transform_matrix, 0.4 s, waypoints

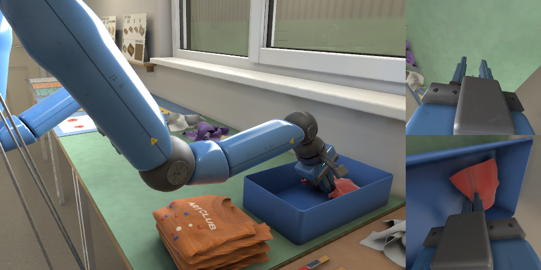R 714 -230 822, 59 0 -81, 81 0 59, 6. L 348 260 847, 34 0 -94, -94 0 -34, 33. Base. Camera 41 -688 1209, 51 80 -32, 84 -54 0
right matrix: -0.002 0.806 0.591 0.714 1.000 0.000 0.004 -0.230 0.003 0.591 -0.806 0.822; gripper: 0.006
left matrix: 0.003 -0.940 0.341 0.348 -1.000 -0.002 0.001 0.260 0.000 -0.341 -0.940 0.847; gripper: 0.033
base: 0.000 0.000 0.000

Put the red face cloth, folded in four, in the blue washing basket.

right matrix: -0.002 0.815 0.579 0.696 1.000 -0.001 0.004 -0.230 0.004 0.579 -0.815 0.810; gripper: 0.003
base: 0.000 0.000 0.001
